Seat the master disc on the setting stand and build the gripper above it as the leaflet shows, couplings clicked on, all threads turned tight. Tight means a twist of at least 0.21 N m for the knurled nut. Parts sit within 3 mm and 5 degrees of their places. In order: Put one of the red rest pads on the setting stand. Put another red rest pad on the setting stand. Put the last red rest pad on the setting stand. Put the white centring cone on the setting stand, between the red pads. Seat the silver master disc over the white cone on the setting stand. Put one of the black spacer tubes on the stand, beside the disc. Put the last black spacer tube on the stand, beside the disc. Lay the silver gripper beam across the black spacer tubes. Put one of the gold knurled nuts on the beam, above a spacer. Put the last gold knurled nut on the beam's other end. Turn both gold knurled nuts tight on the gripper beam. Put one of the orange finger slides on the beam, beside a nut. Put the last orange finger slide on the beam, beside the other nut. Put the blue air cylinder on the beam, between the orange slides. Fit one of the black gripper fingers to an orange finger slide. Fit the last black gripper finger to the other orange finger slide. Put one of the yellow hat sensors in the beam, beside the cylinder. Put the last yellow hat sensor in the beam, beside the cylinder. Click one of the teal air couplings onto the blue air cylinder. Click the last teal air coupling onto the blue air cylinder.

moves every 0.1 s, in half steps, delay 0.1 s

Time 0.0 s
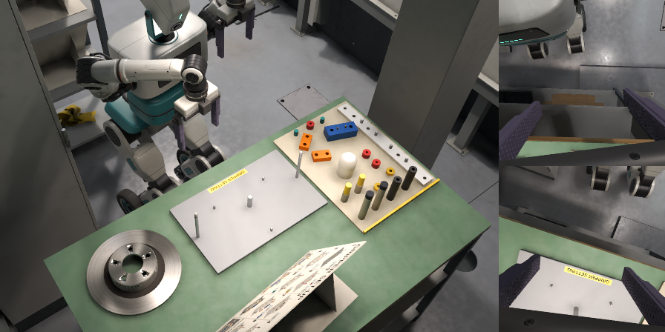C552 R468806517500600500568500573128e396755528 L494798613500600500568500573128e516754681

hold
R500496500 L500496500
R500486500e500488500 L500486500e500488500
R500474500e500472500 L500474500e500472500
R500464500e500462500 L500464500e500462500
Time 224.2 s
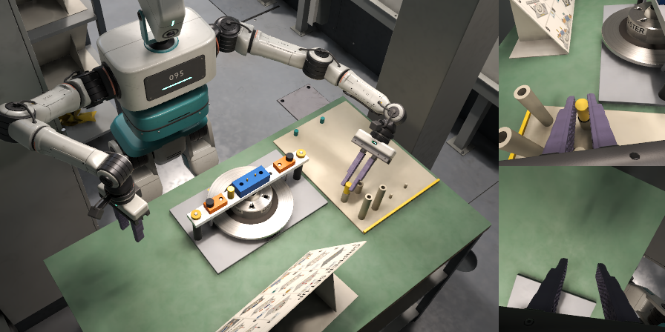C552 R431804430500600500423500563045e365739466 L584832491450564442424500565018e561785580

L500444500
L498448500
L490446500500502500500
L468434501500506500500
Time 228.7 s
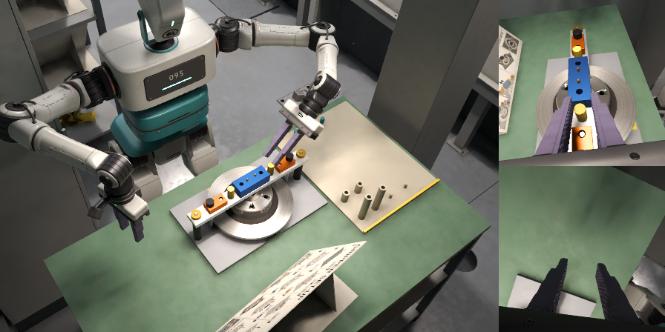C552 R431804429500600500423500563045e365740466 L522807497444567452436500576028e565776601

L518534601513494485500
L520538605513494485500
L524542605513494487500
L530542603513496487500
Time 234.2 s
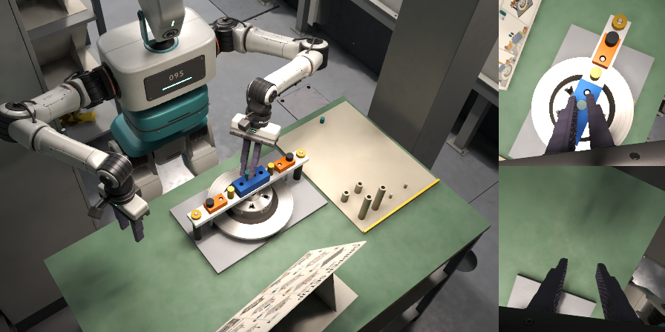C552 R431804430500600500423500563045e365739466 L505806480488594468406500535015e554761562

hold
L502506500
L502512500
L500516500
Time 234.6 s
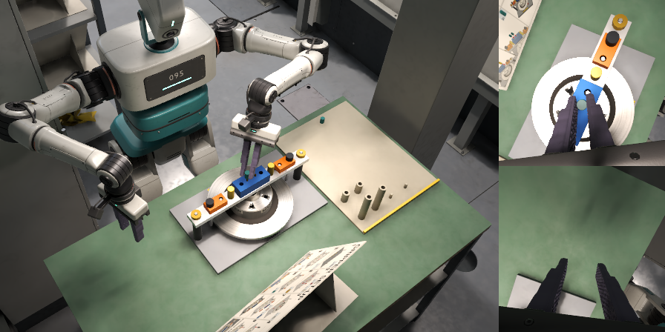C552 R431804430500600500423500563045e365739466 L505807480488594468406500535015e554762563

L500518500
L500520500
L500524500
L500530500
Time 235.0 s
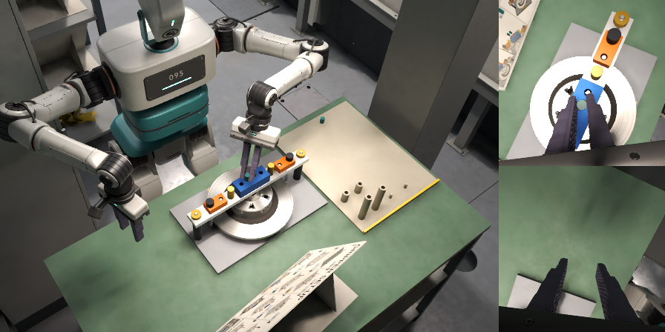C552 R431804430500600500423500563045e365739466 L505809480488594467406500535015e554763563

L502532500502500500500
L502520500
L502510502
L500502500
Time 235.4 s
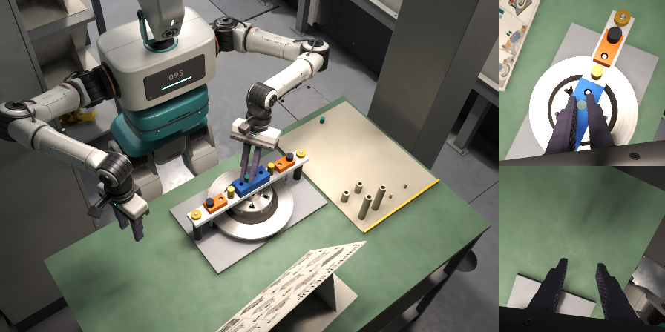C552 R430804430500600500423500563045e365739466 L505811480488593466406500535015e555764564

L500496500
L500494500
hold
hold
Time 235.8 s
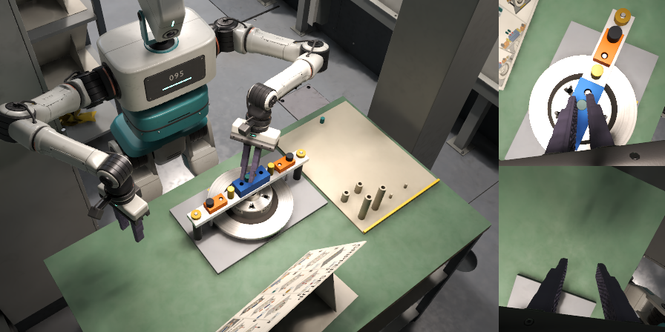C552 R431804430500600500423500563045e365740466 L505811480488594468406500535015e554764563

hold
L500498500
L500502500500500500510
L502502502500500500509
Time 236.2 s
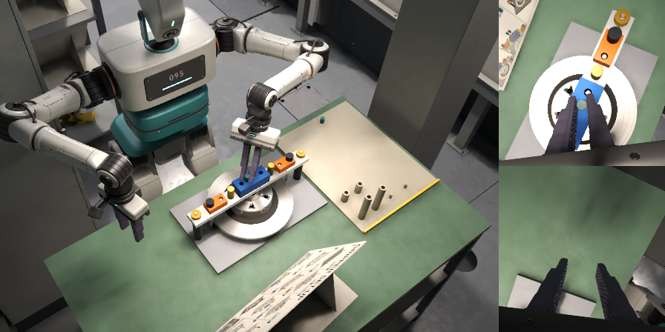C552 R431804430500600500423500563045e365739466 L505810480488594468406500535015e554764563

hold
L500498500
L498496500
L498480500
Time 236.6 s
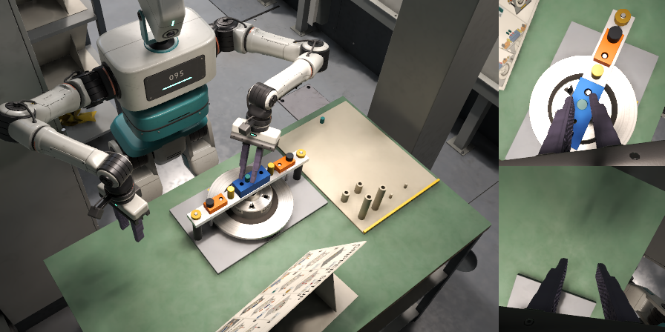C552 R431804430500600500423500563045e365739466 L506810480488594468406500535024e554764563

L500464502
L506462510500502500500
L513476523500504500500
L526496549500506500500
